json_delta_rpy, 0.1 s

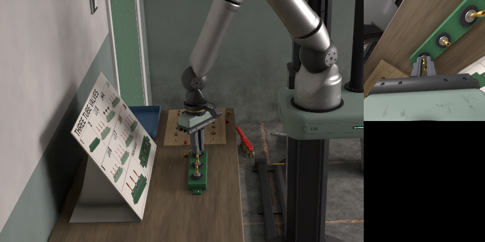R 210 -377 48, 0 0 -100, 76 -66 0, 11. Base. Camera 1824 -294 893, -90 -7 -42, -5 100 -6

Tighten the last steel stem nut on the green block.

{"arm": {"rotation": {"roll": 0.0, "pitch": 0.0, "yaw": -12.1}, "grip": 0.00}}
